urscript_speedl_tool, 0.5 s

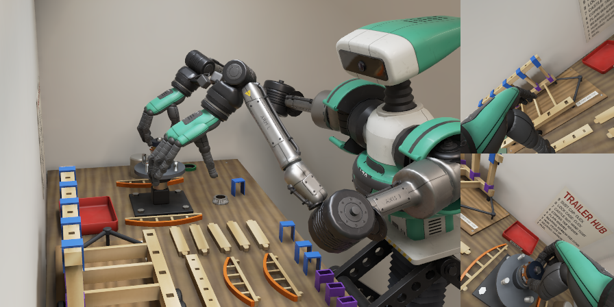R -169 504 1648, -2 100 -1, -94 -3 -33, 33, tips 16 24 124, 15 73 125, 3 71 125, -12 65 121, -28 68 110. L -81 447 1238, 0 100 0, 97 0 25, 96, tips 15 12 123, 21 -106 124, 4 -106 125, -13 -107 122, -28 -104 102. Base. Camera 1541, 1 31 95, 100 -2 0

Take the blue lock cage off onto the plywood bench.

speedl(in_tool([0.001, 0.001, -0.022, 0.00, 0.00, 0.00]), a=5) # right
rq_move(209) # right
set_thumb([-0.003, -0.001, -0.001]) # right
set_index([0.002, -0.001, -0.002]) # right
set_middle([0.000, 0.000, 0.000]) # right
set_ring([0.000, 0.000, 0.000]) # right
set_little([0.000, 0.000, 0.000]) # right
speedl(in_tool([0.000, 0.000, 0.000, 0.00, 0.00, 0.00]), a=5) # left
rq_move(0) # left
set_thumb([0.000, 0.000, 0.000]) # left
set_index([0.000, 0.000, 0.000]) # left
set_middle([0.000, 0.000, 0.000]) # left
set_ring([0.000, 0.000, 0.000]) # left
set_little([0.000, 0.000, 0.000]) # left
set_base([0.000, 0.000, 0.000])
